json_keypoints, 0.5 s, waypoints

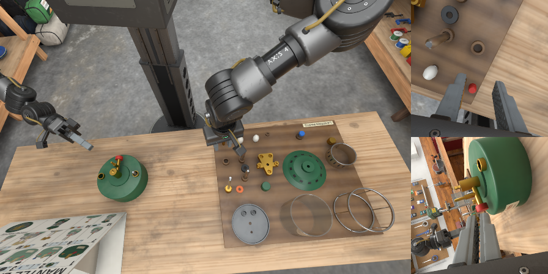R 452 -83 122, 35 89 -31, -11 -28 -95, 4. L 381 384 129, 0 0 -100, 42 -91 0, 35. Base. Camera 651 413 735, -43 -13 -89, -17 98 -6
{"right": {"points": [409.7, -188.8, 158.6, 453.0, -79.1, 133.3, 450.3, -86.0, 110.4]}, "left": {"points": [381.1, 383.8, 248.6, 392.5, 358.8, 128.7, 369.4, 408.4, 128.6]}, "base": [0.0, 0.0, 0.000]}

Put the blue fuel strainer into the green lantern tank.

{"right": {"points": [409.6, -189.3, 158.3, 453.1, -79.2, 134.5, 450.1, -86.9, 108.8]}, "left": {"points": [295.3, 571.7, 225.4, 307.4, 547.2, 105.4, 283.3, 596.3, 105.5]}}
